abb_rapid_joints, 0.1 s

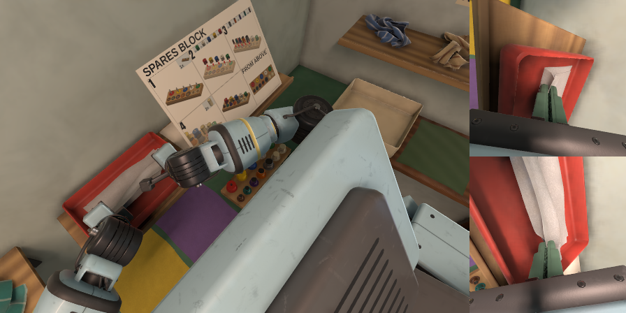R joints 112 27 -87 99 -125 82 -17, 601 -97 375, 70 0 -71, 71 1 70, 2. L joints 112 28 -87 101 55 -82 -15, 596 95 376, 70 0 -71, 71 1 70, 2. Torso joints 488. Base. Camera 195 27 969, 38 -38 -84, -76 -64 -6
T_ROB_R: MoveAbsJ [111.9,27.4,-86.8,99.5,-125.3,82.0,-16.6], vmax, fine, tool0;
T_ROB_R: g_MoveTo 2.3;
T_ROB_L: MoveAbsJ [112.2,27.8,-86.8,100.8,55.0,-82.2,-14.9], vmax, fine, tool0;
T_ROB_L: g_MoveTo 2.3;
Set_torso [487.5];
Set_base [0.0,0.0,0.0];

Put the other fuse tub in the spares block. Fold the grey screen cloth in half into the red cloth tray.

T_ROB_R: MoveAbsJ [111.8,27.5,-86.9,99.8,-125.4,82.1,-16.3], vmax, fine, tool0;
T_ROB_R: g_MoveTo 0.0;
T_ROB_L: MoveAbsJ [112.0,27.9,-87.1,101.5,54.3,-82.4,-14.4], vmax, fine, tool0;
T_ROB_L: g_MoveTo 2.6;
Set_base [0.1,-0.2,0.0];
